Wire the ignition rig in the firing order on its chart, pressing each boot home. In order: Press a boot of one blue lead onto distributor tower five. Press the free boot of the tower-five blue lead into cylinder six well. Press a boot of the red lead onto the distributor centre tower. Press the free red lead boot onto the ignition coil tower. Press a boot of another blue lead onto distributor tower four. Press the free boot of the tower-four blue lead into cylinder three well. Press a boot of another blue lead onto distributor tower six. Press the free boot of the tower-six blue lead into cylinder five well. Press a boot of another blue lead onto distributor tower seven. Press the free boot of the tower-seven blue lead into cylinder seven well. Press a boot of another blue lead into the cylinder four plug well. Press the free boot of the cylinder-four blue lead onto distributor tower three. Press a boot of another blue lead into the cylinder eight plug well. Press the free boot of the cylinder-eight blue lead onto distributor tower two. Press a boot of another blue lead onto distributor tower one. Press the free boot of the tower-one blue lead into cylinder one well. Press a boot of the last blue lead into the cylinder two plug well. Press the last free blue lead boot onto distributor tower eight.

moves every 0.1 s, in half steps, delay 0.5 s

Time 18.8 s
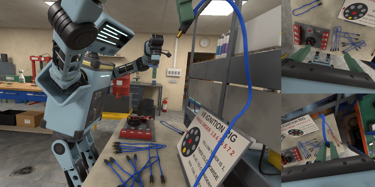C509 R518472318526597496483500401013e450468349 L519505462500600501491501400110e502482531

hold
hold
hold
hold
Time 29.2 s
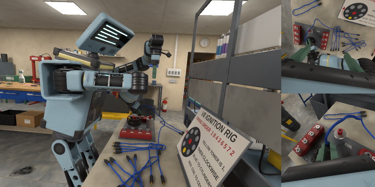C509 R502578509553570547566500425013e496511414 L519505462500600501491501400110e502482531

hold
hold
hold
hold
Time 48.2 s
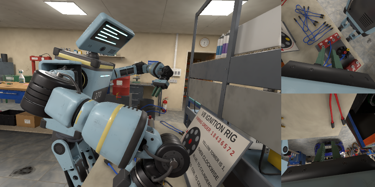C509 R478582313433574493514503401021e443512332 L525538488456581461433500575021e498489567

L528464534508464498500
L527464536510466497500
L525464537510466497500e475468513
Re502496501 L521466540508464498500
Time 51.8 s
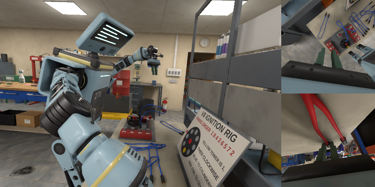C509 R471608306430571490514500401014e451526337 L531502547514597479418500443021e463475600

R517418508503496481500
R522410511504494476500
R526414511505492474500e444454478 L501500502
R526424511507488473500
R525436510507486473500
R523444508508486471500
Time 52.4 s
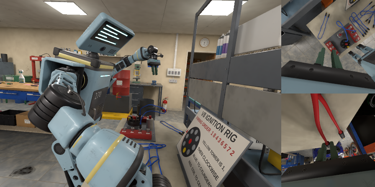C509 R473599306435575489517500401014e446521334 L531502547514597479418500443021e463475600

R523446508510486468500
R521446509510486468500
R522446511510486470500
R524446510512486470500
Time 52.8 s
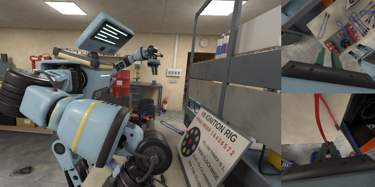C509 R479581309453588488524500403014e433511329 L531502547514597479418500443021e463475600

R523448508512486470500
R523446508512486470500
R524444510514484469500
R524442510515486471500
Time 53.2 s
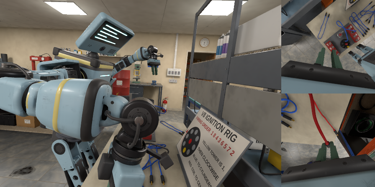C509 R484569311476597491535500406014e421509327 L531502547514597479418500443021e463475600

R526428511513488478500
R530412512512490482500
R528406511513488480500
R524408510514484477500
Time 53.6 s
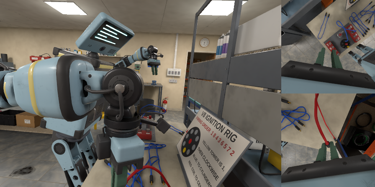C509 R489557313500600499545499411014e414509326 L531502547514597479418500443021e463475600

R521412509516480477500
R521414509518480476500
R521414509520482476500
R521414509520482476500
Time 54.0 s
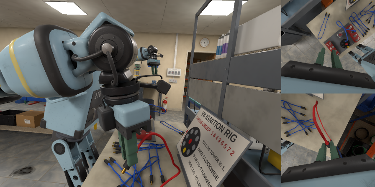C509 R495539316516598510553500415014e413508326 L531502547514597479418500443021e463475600

R521412509520480476500e533468505
R521414509521480478500e538462508 Le500502500
R522412511521482480500e545458512
R521418509522484482500
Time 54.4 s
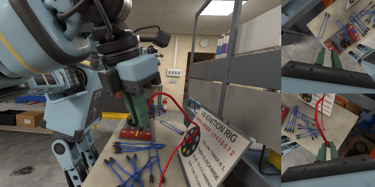C509 R500519318531592526565500424014e417505327 L531502547514597479418500443021e463475600

R519422509515488486500
R514446506509494493500
R507470504
hold
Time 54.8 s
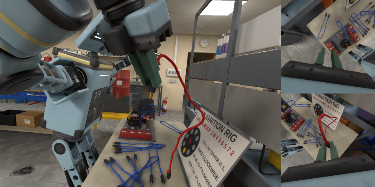C509 R504500319540580545575500434014e424498328 L531503547514597479418500443021e463474600

hold
hold
hold
hold
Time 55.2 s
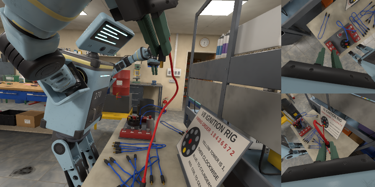C509 R508485321543571556580499440014e435489332 L531502547514597479418500443021e463475600

hold
hold
hold
hold
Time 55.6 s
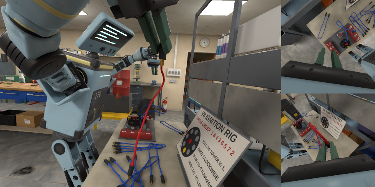C509 R508485321543571556580499440014e436488333 L531502547514597479418500443021e463475600

hold
hold
hold
hold
